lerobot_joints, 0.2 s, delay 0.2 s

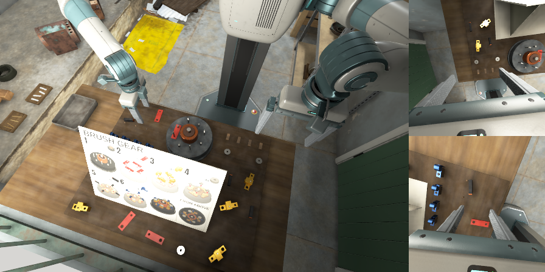R joints 94 61 -109 118 -96 75 -40, 514 -348 55, 0 0 -100, -99 -11 0, 73. L joints 101 35 -84 104 -78 100 -110, 580 162 275, 0 0 -100, 0 -100 0, 128. Torso joints 723. Base. Camera 867 -1 746, -42 -9 -90, -28 96 3
{"right_j1.pos": 93.7, "right_j2.pos": 61.4, "right_j3.pos": -108.6, "right_j4.pos": 117.7, "right_j5.pos": -96.1, "right_j6.pos": 75.4, "right_j7.pos": -39.6, "right_grip.pos": 57, "left_j1.pos": 100.8, "left_j2.pos": 35.4, "left_j3.pos": -83.6, "left_j4.pos": 103.6, "left_j5.pos": -78.5, "left_j6.pos": 100.1, "left_j7.pos": -110.3, "left_grip.pos": 100, "t1.pos": 723.1, "forward.pos": 0.0, "left.pos": 0.0, "turn_left.pos": 0.0}

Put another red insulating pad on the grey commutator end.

{"right_j1.pos": 92.7, "right_j2.pos": 58.5, "right_j3.pos": -108.0, "right_j4.pos": 122.3, "right_j5.pos": -97.9, "right_j6.pos": 75.8, "right_j7.pos": -32.0, "right_grip.pos": 57, "left_j1.pos": 100.8, "left_j2.pos": 35.4, "left_j3.pos": -83.6, "left_j4.pos": 103.6, "left_j5.pos": -78.5, "left_j6.pos": 100.1, "left_j7.pos": -110.2, "left_grip.pos": 100, "t1.pos": 723.1, "forward.pos": 0.0, "left.pos": 0.0, "turn_left.pos": 0.0}
